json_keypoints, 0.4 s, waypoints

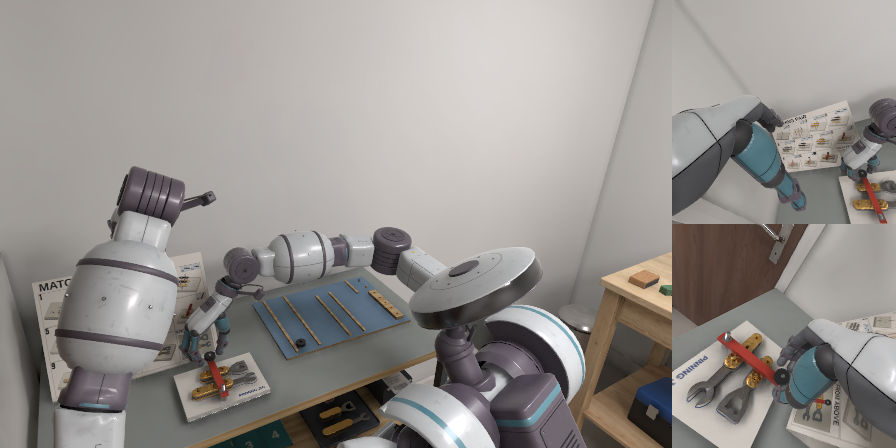R 746 236 74, 2 0 -100, 11 99 0, 35, tips 21 30 153, 34 85 155, 9 86 155. L 659 397 449, 24 -8 -97, -97 -4 -24, 119, tips 22 14 152, 30 -130 154, 6 -130 154. Base. Camera -164 690 884, 64 -65 -40, -70 -71 3
{"right": {"points": [743.8, 236.4, 194.5, 742.6, 208.6, 74.5, 748.8, 263.5, 74.4], "thumb": [21.1, 29.8, 153.3], "index": [33.9, 85.3, 154.8], "middle": [9.0, 85.6, 154.5]}, "left": {"points": [630.3, 406.3, 564.8, 591.7, 394.1, 432.1, 726.6, 399.2, 465.3], "thumb": [21.5, 13.7, 151.9], "index": [29.9, -129.6, 153.6], "middle": [5.8, -130.1, 154.5]}, "base": [0.0, 0.0, 0.000]}

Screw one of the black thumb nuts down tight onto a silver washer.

{"right": {"points": [745.1, 237.5, 193.0, 760.5, 213.4, 73.3, 730.7, 259.8, 72.8], "thumb": [21.2, 29.9, 153.3], "index": [33.9, 85.4, 154.8], "middle": [9.1, 85.6, 154.6]}, "left": {"points": [630.2, 406.8, 565.3, 591.8, 394.5, 432.6, 726.6, 399.6, 465.9]}, "base": [-0.2, -0.1, 0.000]}
